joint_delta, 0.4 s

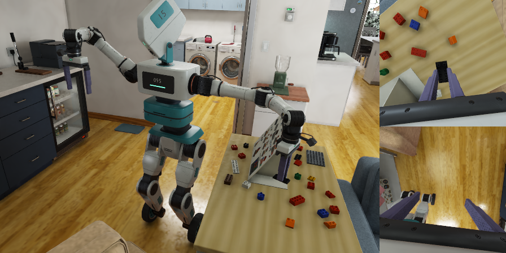R joints -21 135 40 97 -48 94 -147, 406 -303 393, 0 0 -100, 0 -100 0, 128. L joints 108 93 -103 61 -92 94 -133, 298 723 168, 0 -1 -100, 98 -20 1, 25. Torso joints 348. Base. Camera 1324 829 812, -80 -43 -41, -48 88 3

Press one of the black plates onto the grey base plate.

L511484528453475532466475 B500500500
